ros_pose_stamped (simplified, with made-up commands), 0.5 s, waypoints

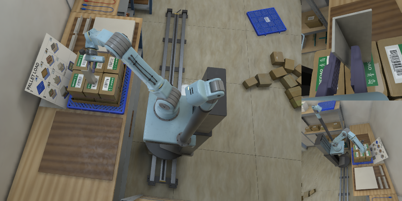R 530 -102 315, 0 92 -38, 100 0 0, 17. Base. Camera 109 496 1391, 4 -39 -92, -99 -12 0
pose: {position: {x: 0.5297, y: -0.1022, z: 0.3147}, orientation: {x: -0.587, y: -0.588, z: -0.393, w: 0.394}}
gripper: {position: 0.0170}
base: {forward: 0.0000, left: 0.0000, turn_left: 0.000}

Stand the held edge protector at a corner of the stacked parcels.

pose: {position: {x: 0.5296, y: -0.0991, z: 0.3345}, orientation: {x: -0.680, y: -0.681, z: -0.191, w: 0.193}}
base: {forward: 0.0000, left: -0.0002, turn_left: 0.000}
